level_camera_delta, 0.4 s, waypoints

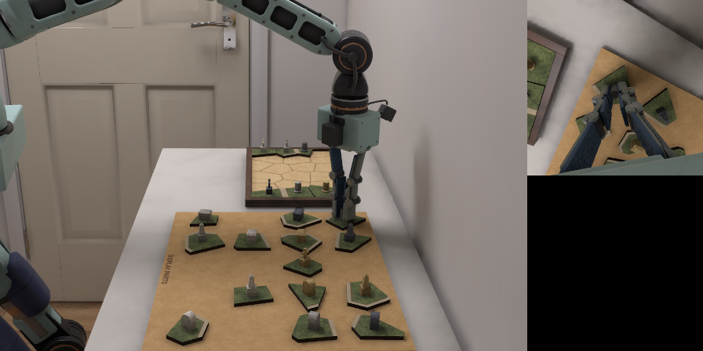R 147 512 1179, 0 100 0, 68 0 -73, 12. Base. Camera 553, 0 36 93, 100 -1 0

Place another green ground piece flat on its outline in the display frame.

R488457515500523500496 B500500500
